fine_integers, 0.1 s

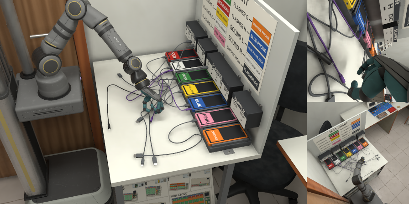R 458 -254 842, -24 -41 -88, 86 -51 0, 10, tips 14 23 91, 15 56 92, 5 36 62. Base. Camera 253 -1234 1760, 16 74 -65, 97 -22 -1
45831,-25437,84197,24610,14014,-6145,1024,1444,2314,9061,1475,5554,9171,518,3642,6227,0,0,0

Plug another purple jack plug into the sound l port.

45702,-25507,83514,24589,13995,-6167,1010,1450,2293,9071,1483,5569,9164,516,3643,6238,-5,-1,0
